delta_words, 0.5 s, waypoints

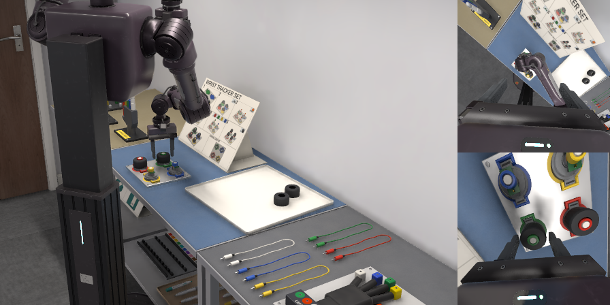R -262 921 2199, 0 100 1, -96 0 -27, 62. L -208 469 2190, 0 100 0, 94 0 -34, 110. Base. Camera 971, 0 38 92, 100 0 0

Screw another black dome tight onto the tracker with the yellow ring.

R up 4 ccw 54 L right 0 tipaway 0 B500500500
